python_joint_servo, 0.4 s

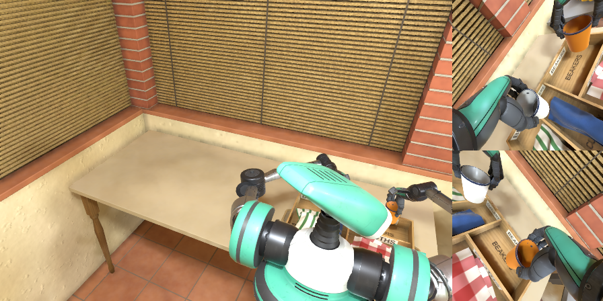R joints 108 50 -112 85 91 -42 13, 622 -223 975, 1 1 -100, 91 40 1, 57, tips 15 12 124, 21 85 125, 4 83 125, -12 78 121, -28 81 109. L joints 85 24 -80 73 67 -58 22, 633 17 973, -1 -1 -100, -86 50 0, 57, tips 15 -11 124, 21 -83 125, 4 -84 125, -12 -78 121, -28 -79 109. Torso joints 276. Base. Camera -589 -26 1915, 75 38 -54, 44 -90 -1
right.servo_j([1.879, 0.873, -1.953, 1.481, 1.596, -0.725, 0.220])
right.gripper.move(0.057)
right.move_thumb(0.015, 0.012, 0.124)
right.move_index(0.021, 0.085, 0.125)
right.move_middle(0.004, 0.083, 0.125)
right.move_ring(-0.012, 0.078, 0.121)
right.move_little(-0.028, 0.081, 0.109)
left.servo_j([1.490, 0.416, -1.388, 1.282, 1.174, -1.018, 0.379])
left.gripper.move(0.057)
left.move_thumb(0.015, -0.011, 0.124)
left.move_index(0.021, -0.083, 0.125)
left.move_middle(0.004, -0.084, 0.125)
left.move_ring(-0.012, -0.078, 0.121)
left.move_little(-0.028, -0.079, 0.109)
torso.move(0.276)
base.move(0.000, 0.000, 0.000)

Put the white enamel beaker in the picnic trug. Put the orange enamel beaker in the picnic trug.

right.servo_j([1.880, 0.867, -1.954, 1.480, 1.592, -0.727, 0.227])
right.gripper.move(0.042)
right.move_thumb(0.014, 0.025, 0.123)
right.move_index(0.021, 0.077, 0.125)
right.move_middle(0.004, 0.079, 0.125)
left.servo_j([1.488, 0.421, -1.387, 1.283, 1.177, -1.015, 0.374])
left.gripper.move(0.042)
left.move_thumb(0.016, -0.025, 0.123)
left.move_index(0.021, -0.075, 0.125)
left.move_middle(0.004, -0.080, 0.125)
left.move_ring(-0.012, -0.077, 0.121)
base.move(-0.002, -0.040, 0.000)
